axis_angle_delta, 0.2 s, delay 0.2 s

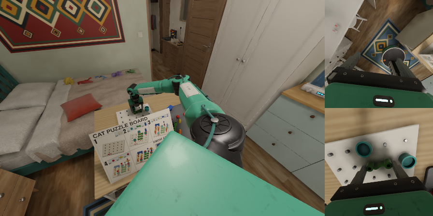R 657 -492 47, 1 1 -100, -50 -86 -1, 77. L 518 461 447, 0 0 -100, 0 -100 0, 110. Base. Head -55 43. Camera 102 -67 697, 42 -60 -68, -82 -57 0

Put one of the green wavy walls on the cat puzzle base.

right position: 0.0 0.0 -0.3; rotation: -0.08 1.00 0.02 0.1; gripper: 8.9
left position: 0.0 0.0 0.0
base: 0.0 0.0 0.0
